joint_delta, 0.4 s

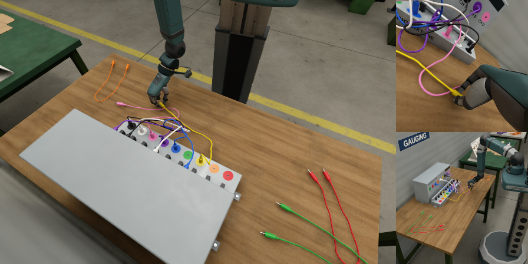R joints 29 69 115 -41 3, 471 -208 835, 2 2 -100, 86 -52 0, 3, tips 16 33 124, 16 58 125, 6 44 72. Torso joints 829. Camera 929 135 1447, -51 -20 -83, -35 94 -1

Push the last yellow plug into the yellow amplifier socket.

R499500501496335498t500503499i500497499m500500499
